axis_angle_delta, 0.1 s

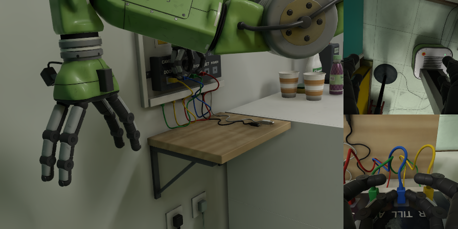R 606 -229 190, -1 0 -100, 18 98 0, 38, tips 18 -27 131, 18 27 131, -18 13 144, -18 -12 144. L 380 405 167, 0 0 -100, 0 -100 0, 126, tips 18 74 147, 18 -74 147, -18 -74 147, -18 74 147. Base. Camera -24 765 353, 56 -79 -24, -82 -56 -7

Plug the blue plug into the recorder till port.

right position: 0.1 0.0 0.0; rotation: -0.43 -0.87 0.24 0.3; gripper: 3.8; thumb: 0.0 0.0 -0.1; index: 0.0 0.0 0.0; middle: 0.0 -1.7 -0.8; ring: 0.0 1.7 -0.8
left position: 0.1 0.0 0.0
base: 0.0 0.0 0.0
